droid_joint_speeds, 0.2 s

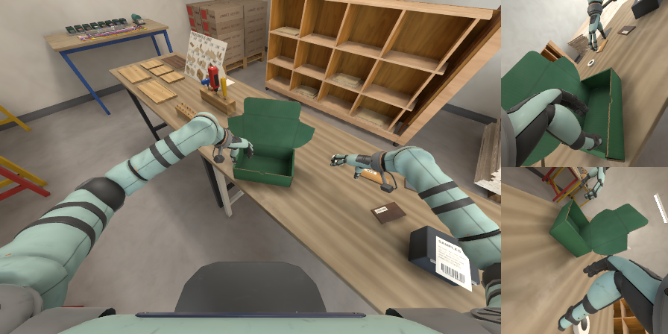R joints 13 57 -8 98 96 -65 -30, 481 -358 103, 26 -3 -96, 59 80 13, 81, tips 12 -8 104, 18 85 106, 4 86 105. L joints 52 33 -44 95 83 -76 19, 499 29 147, 3 -5 -100, -51 86 -5, 44, tips 12 -11 105, 17 -67 105, 4 -68 105. Torso joints 334. Base. Head 0 49. Camera 93 -2 608, 62 0 -78, 0 -100 0

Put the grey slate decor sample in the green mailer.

[-0.30, 0.10, 0.37, -0.19, -0.24, 0.18, 0.53, 0.00, 0.000, 0.000, 0.000, 0.000, 0.000, 0.000, 0.000, 0.000, 0.000, 0.00, 0.00, 0.00, -0.01, 0.00, 0.00, 0.00, 0.46, 0.000, 0.000, 0.000, 0.000, 0.000, 0.000, 0.000, 0.000, 0.000, 0.000, 0.000, 0.000, 0.00, 0.00, 0.00]
